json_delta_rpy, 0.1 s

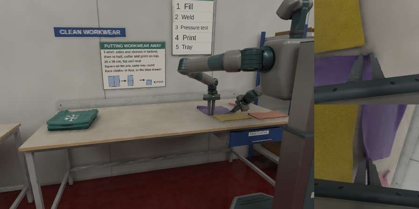R 595 -43 825, 76 0 -65, 65 0 76, 5. L 588 172 818, 0 0 -100, 0 100 0, 20. Base. Camera -812 908 1285, 95 -19 -24, -20 -98 -2

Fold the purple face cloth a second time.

{"right": {"position": {"x": 1.2, "y": -0.3, "z": 0.9}, "rotation": {"roll": 0.0, "pitch": 0.3, "yaw": 0.0}, "grip": 0.13}, "left": {"position": {"x": 0.4, "y": 2.0, "z": 0.0}, "grip": 0.23}}
